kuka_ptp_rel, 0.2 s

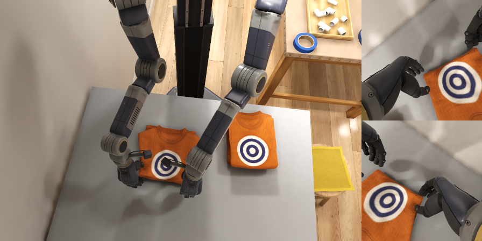R joints -14 19 40 71 3 -71 -13, 480 -253 844, -29 26 -92, 93 -13 -33, 35, tips 15 22 124, 21 72 125, 4 72 125, -13 72 122, -28 74 109. L joints -22 45 -28 32 19 -58 29, 521 -85 843, -39 -4 -92, -90 20 38, 46, tips 15 -16 124, 21 -77 126, 4 -78 125, -12 -78 122, -27 -79 109. Torso joints 744. Base. Camera 709 -101 1890, -39 2 -92, 7 100 -1

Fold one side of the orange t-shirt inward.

R: PTP_REL {A1 -0.72, A2 -2.20, A3 0.12, A4 2.94, A5 1.31, A6 -0.29, A7 0.01}
R: GRIP(34.9)
L: PTP_REL {A1 2.16, A2 -1.13, A3 -0.15, A4 2.92, A5 -0.61, A6 -1.96, A7 -0.99}
L: GRIP(46.7)
